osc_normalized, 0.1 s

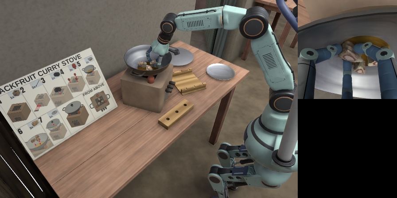R 602 56 228, 33 -5 -94, 27 96 4, 27, tips 0 -20 146, 19 11 146, -19 11 146. Base. Camera 117 963 899, 37 -64 -68, -87 -50 0

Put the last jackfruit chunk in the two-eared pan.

[0.000, 0.000, 0.000, 0.000, 0.000, 0.000, 0.82, 0.000, -0.012, 0.006, 0.019, 0.019, 0.013, -0.025, 0.013, 0.013, 0.000, 0.000, 0.000]
